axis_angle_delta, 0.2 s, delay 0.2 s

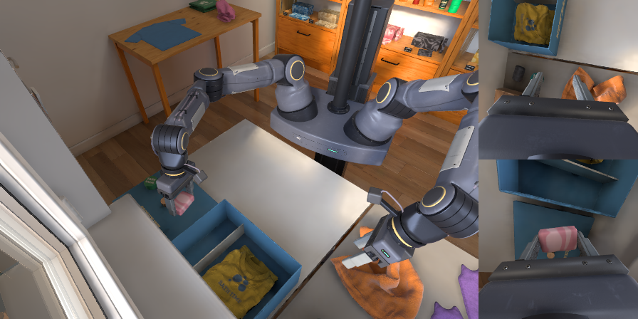R 688 -219 142, 14 1 -99, 99 7 14, 70. L 617 246 201, 16 -45 -88, -96 11 -24, 60. Base. Camera 977 216 814, -55 -41 -72, -54 84 -6

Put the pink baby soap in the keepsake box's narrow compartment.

right position: 2.0 5.2 1.2; rotation: 0.00 -0.24 -0.97 11.4; gripper: 6.5
left position: 0.0 0.0 0.0
base: 0.0 0.0 0.0
